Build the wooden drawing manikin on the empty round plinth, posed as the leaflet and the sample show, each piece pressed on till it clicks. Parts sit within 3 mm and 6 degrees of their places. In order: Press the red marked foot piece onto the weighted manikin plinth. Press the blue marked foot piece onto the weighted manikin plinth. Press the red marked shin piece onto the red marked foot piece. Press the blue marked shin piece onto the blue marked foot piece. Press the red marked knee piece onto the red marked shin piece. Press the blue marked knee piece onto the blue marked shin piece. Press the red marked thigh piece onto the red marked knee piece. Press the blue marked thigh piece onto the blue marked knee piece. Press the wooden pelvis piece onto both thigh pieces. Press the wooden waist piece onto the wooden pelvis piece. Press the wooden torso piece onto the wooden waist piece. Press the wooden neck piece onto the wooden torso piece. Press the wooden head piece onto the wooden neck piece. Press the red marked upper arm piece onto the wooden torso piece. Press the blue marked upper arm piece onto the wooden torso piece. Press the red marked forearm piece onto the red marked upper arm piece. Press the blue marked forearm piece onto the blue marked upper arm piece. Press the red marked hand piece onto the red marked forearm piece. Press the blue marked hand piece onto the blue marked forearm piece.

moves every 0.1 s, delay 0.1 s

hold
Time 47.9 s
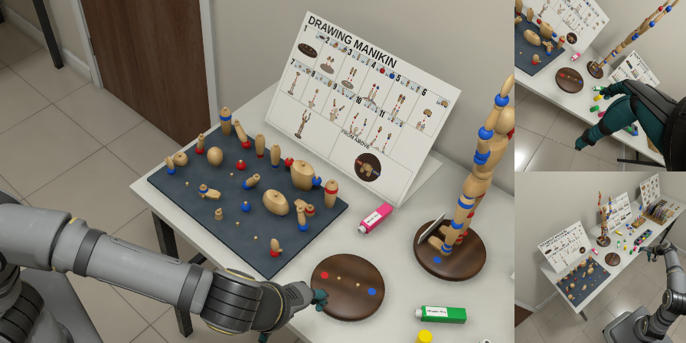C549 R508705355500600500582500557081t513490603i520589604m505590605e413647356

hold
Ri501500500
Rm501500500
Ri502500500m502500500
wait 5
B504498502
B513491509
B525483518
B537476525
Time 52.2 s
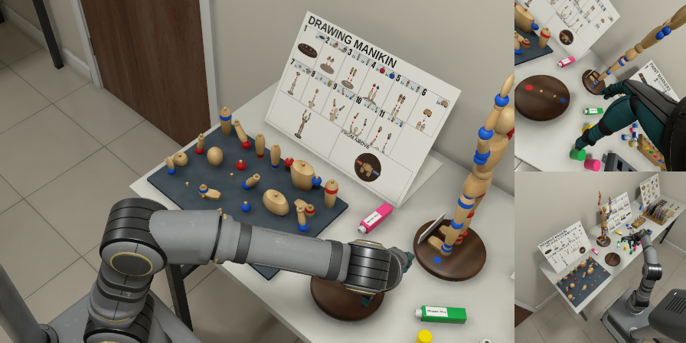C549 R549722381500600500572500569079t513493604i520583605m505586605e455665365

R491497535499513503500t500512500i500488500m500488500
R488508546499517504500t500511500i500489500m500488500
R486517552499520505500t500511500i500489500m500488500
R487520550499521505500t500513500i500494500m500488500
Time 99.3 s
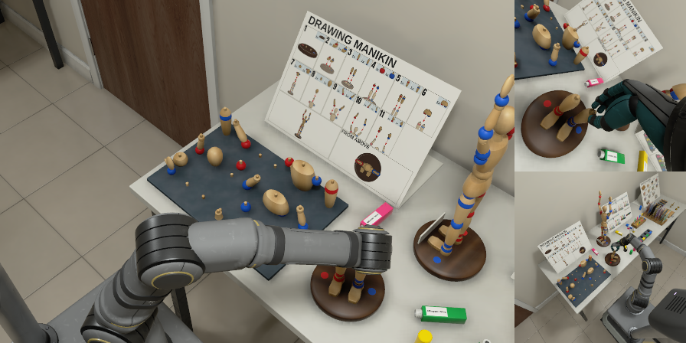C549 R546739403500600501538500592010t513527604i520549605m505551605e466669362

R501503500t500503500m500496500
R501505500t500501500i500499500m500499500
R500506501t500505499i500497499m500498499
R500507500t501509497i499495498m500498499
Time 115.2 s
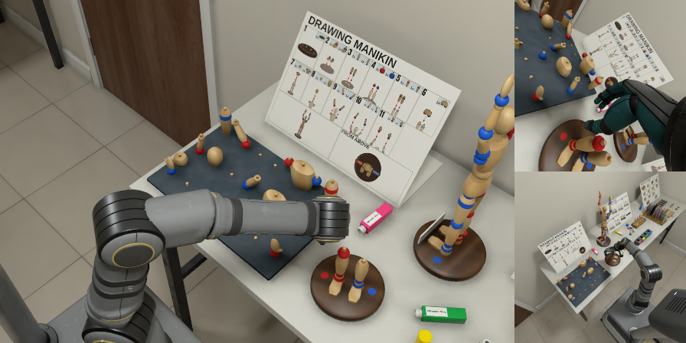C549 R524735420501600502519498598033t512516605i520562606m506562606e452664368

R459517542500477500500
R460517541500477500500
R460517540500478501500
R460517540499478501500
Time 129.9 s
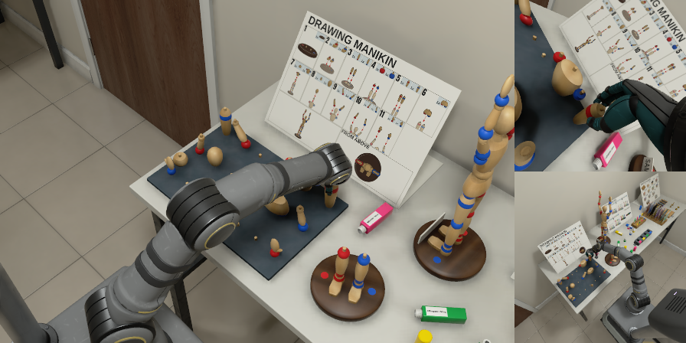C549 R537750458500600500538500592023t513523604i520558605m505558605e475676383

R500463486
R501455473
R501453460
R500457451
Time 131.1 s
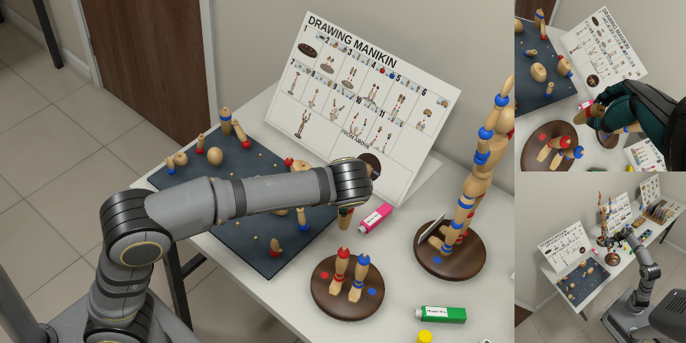C549 R537714411500600500538499592023t513522604i520558605m505557605e453664367

R501511488
R501506496
hold
hold
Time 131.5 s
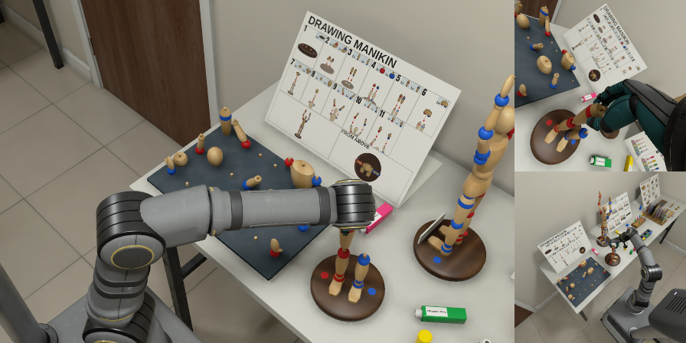C549 R537716407500600500538500592023t513522604i520558605m505557605e453664367

hold
R501502500
R501504499502500500500
R501505498503500501500
R501505498
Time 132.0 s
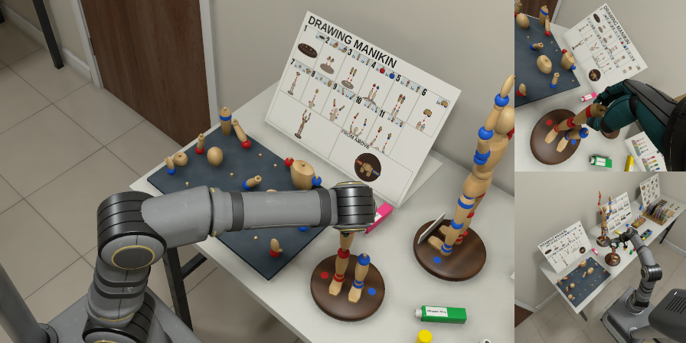C549 R537718407499600502538498592023t513522604i520558605m505557605e453664367

R500506499
R500506500
R500506500
hold
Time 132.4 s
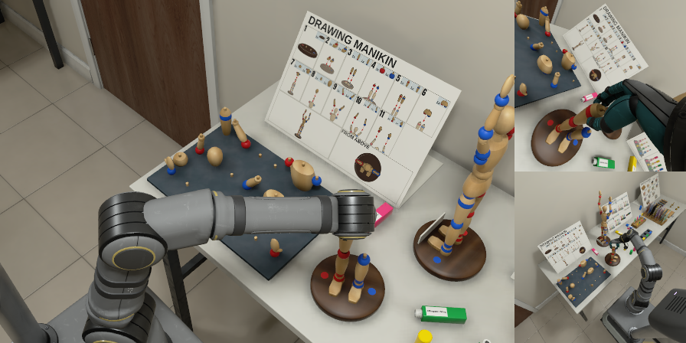C549 R537720407499600503538498592023t513522604i520558605m505557605e454664367

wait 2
Rt502513497i499493498m500494498
R501500501t502520494i499490497m500490497
R501501501501500500500t503523492i498488497m500489496
R501502501t503524492m500488496
R500504500i498488496
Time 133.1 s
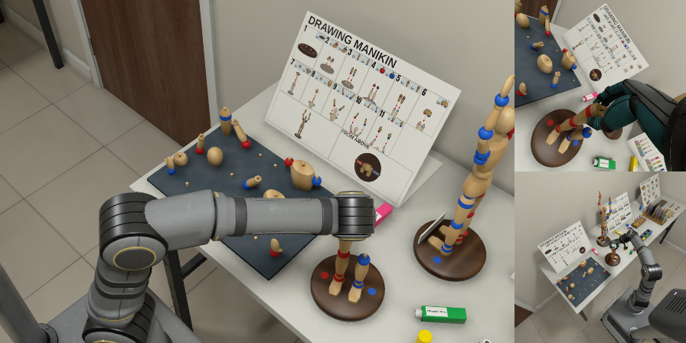C549 R537720407499600503538497592021t513523604i520557605m505557605e454664367

R500506500
R500507500t502524491
R501509500
R501511500
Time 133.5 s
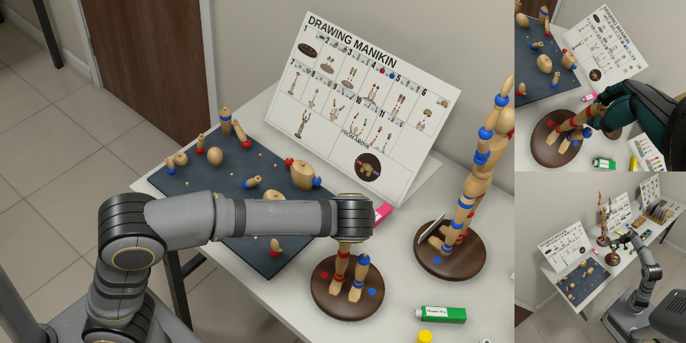C549 R537721407500600504538497592021t513523604i520557605m506557605e454664367

R501512501
R501499501
hold
hold
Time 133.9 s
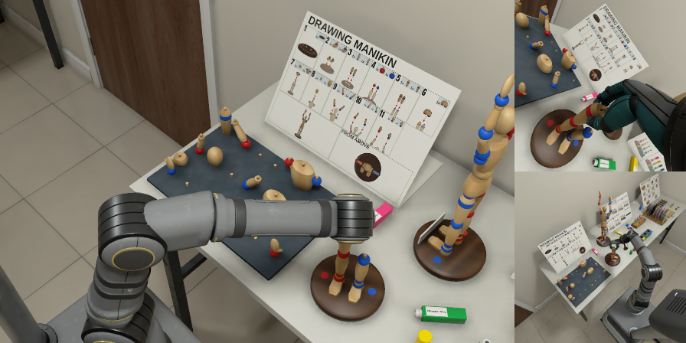C549 R537721407499600504538497592021t513523604i520557605m506556605e454664367

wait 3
Rt501514496i499494499m500493498
Rt500501500i500499500m500499500
Rt500499500i500501500m500501500
Rt500499500i500501500m500502500
Rt500499500i500502500m500502500
Rt500498500i500503500m500503500
Rt500493500i500507500m500506500
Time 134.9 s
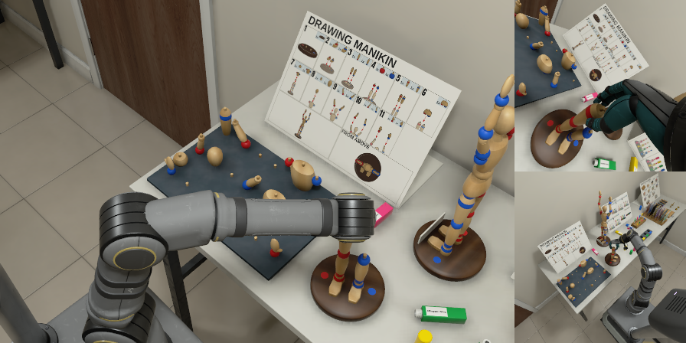C549 R537721407499600504538497592028t513520605i520560605m506559606e454664367

Ri500505500
Rt500496500i500502500
Rm500501500
hold
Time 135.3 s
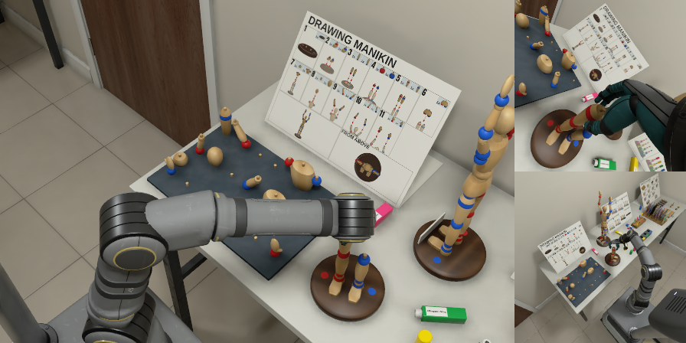C549 R537721407499600504538497592038t513514605i520564605m506564606e454664367

hold
R500495500
R500485500
R496477508t500499500i500502500m500501500
R487476524
R477484540
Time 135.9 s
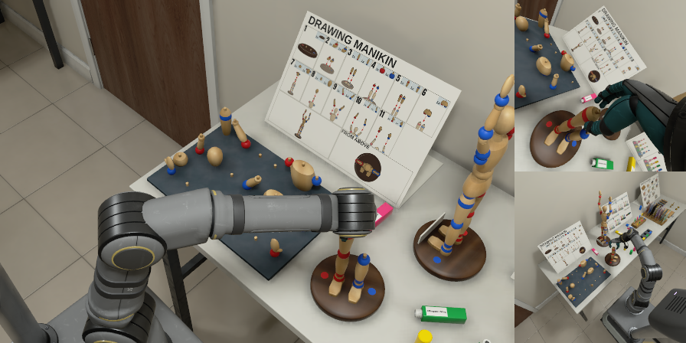C549 R535714410499600504538497592039t513514605i520565605m506565606e452663367

R471495550
R469504554499500500500
R469510556
R469512556
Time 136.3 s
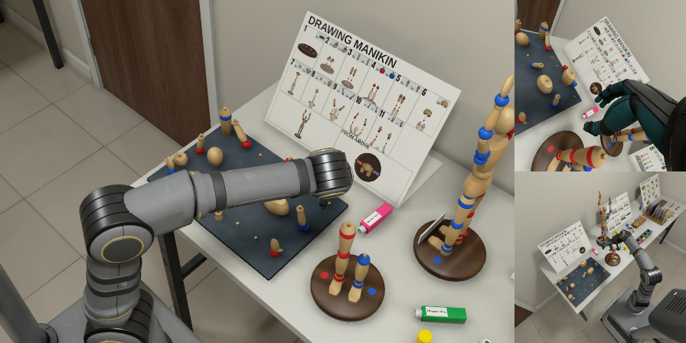C549 R524714429499600502538498592040t513513605i520566605m506565606e447663370

R469513555
R469512555
R469512555
R470512555500500499500
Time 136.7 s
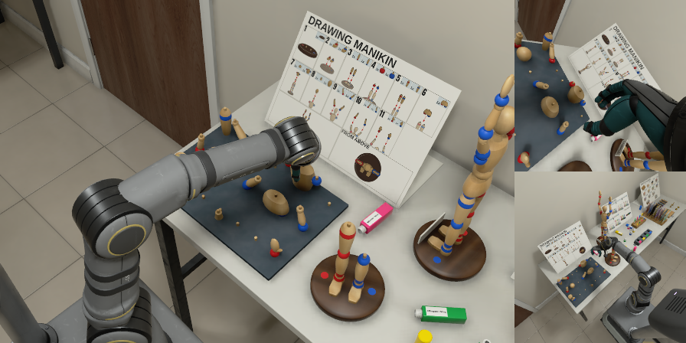C549 R514718447499600502538498592040t513513605i520566605m506565606e448663372

R470513555
R469512555
R469512555500500500500
R469512555
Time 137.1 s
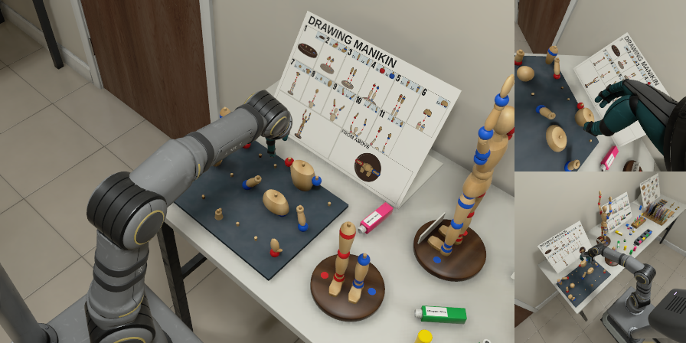C549 R503723467500600501538499592040t513513605i520566605m506565606e453665378

R469512555500500500500
R469512555
R469513555500500500500
R470514555
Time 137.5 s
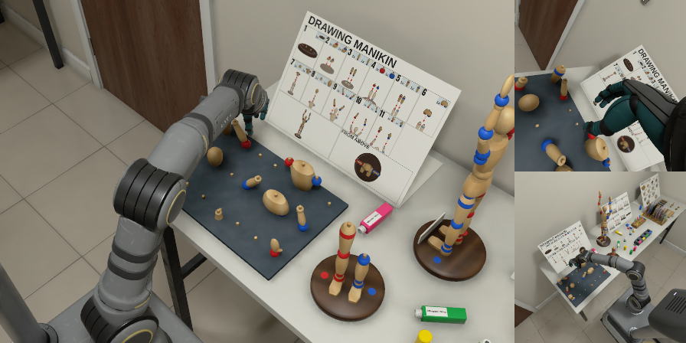C549 R492727488500600501538500592040t513513605i520566605m506565606e458670391

R470515554500500500500
R471517552
R473522549
R479526539500500499500
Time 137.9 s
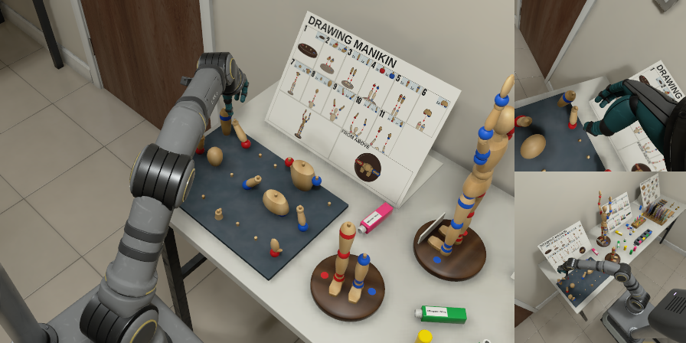C549 R480733508499600500538500593040t513513605i520566605m506565606e458681408

R487527525
R494521512
R499511504
R501504500
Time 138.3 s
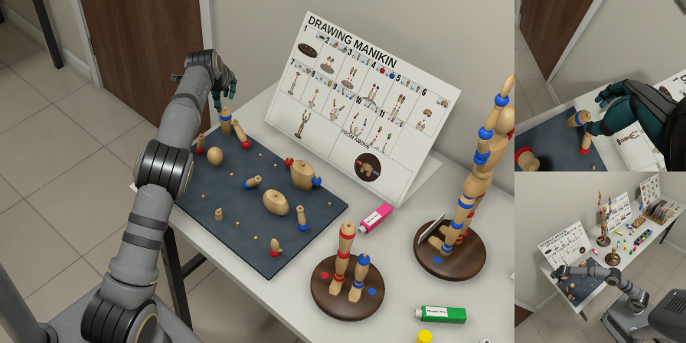C549 R475742517500600499538500593040t513513605i520566605m506565606e457687414

hold
hold
hold
hold
R502508499500500501500
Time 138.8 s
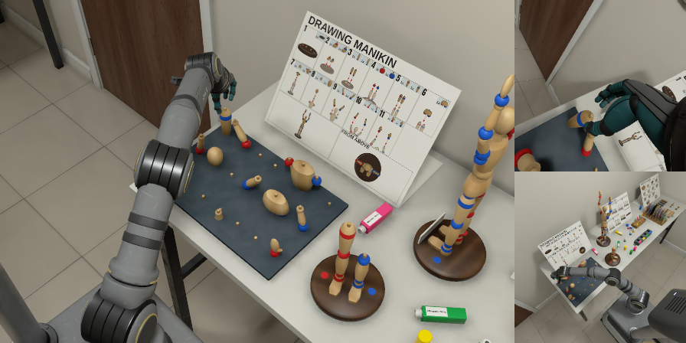C549 R475743517500600500538500593040t513513605i520566605m506565606e457687414

R503517499t500503500i500497500m500497500
R503523499501500501500t500504499i500498500m500498499
R502520499t500508499i499497500m500496499
R501513499t500501500i499500500m500499500
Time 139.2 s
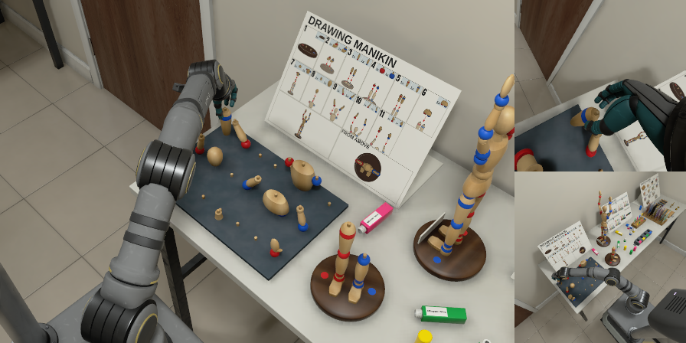C549 R476750517499600501538500593034t513517604i520563605m506563605e458688415

Rt500503500i500498500m500497500
Rt500497500i500499500m500501500
Rt500501500i500498500m500498500
Rt500503500i500496500m500495500
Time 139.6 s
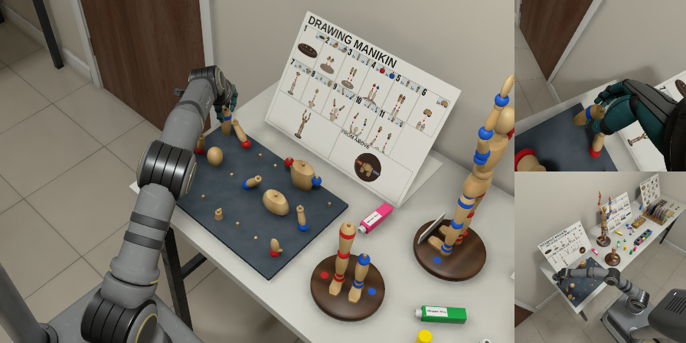C549 R476751517499600501538500593032t513518604i520562605m506562605e458688415

Ri500496500m500495500
Rt500503500i500496500m500495500
Rt499498500i500496500m499500500
Ri500496500
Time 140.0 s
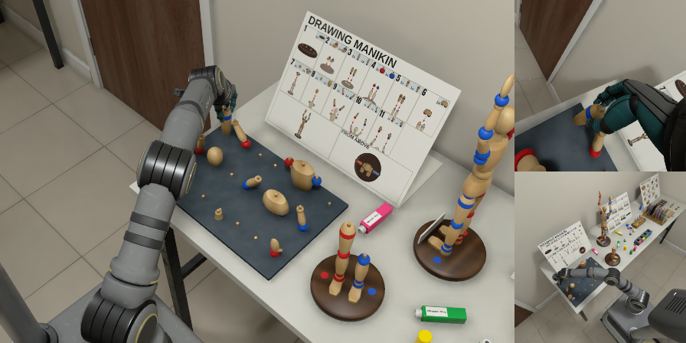C549 R476751517499600501538500593026t513519604i520557605m505558605e458688415

Ri500496500m500501500
Ri500498500
Rt500505500m500498500
Rt501506499m500497499
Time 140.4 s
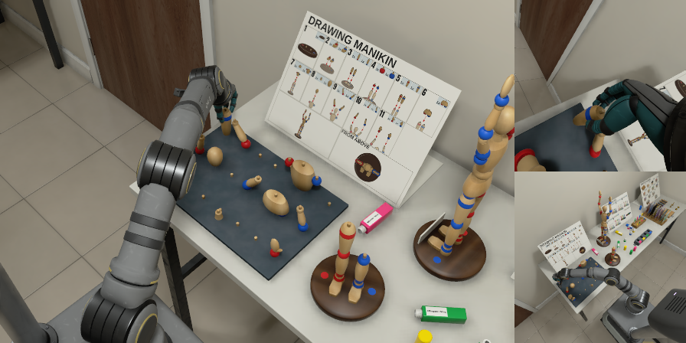C549 R476751517499600501538500593026t512518604i520555605m505558605e458688415

R501498499
R501489499t501506499i500497499m500497499
R501476498t500506499i499496499m500497499
R503460495t500507499i499495499m500496499
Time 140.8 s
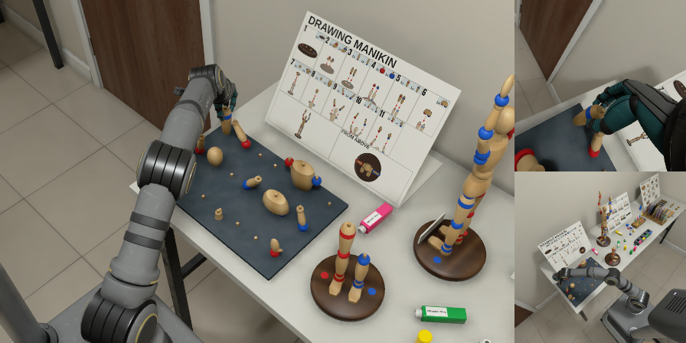C549 R476748517499600501538500593024t513520604i520555605m505557605e458687414

R507450490
R513446481
R518450471
R524458461t501508498e508474466
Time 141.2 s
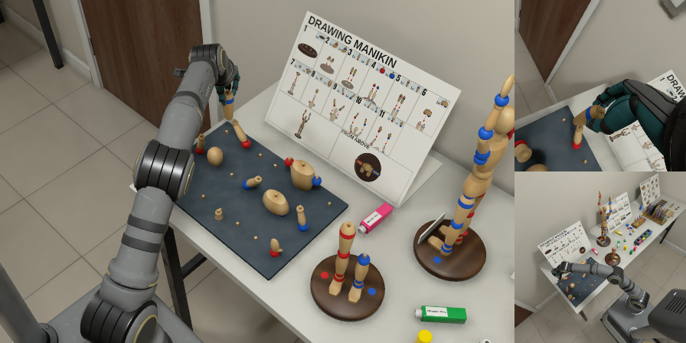C549 R481728509499600501538499593023t512520604i520555605m505556605e458681408

R528467455t501509498
R532474450t501510498i500495498m500496499
R533479448t501511498
R534482447
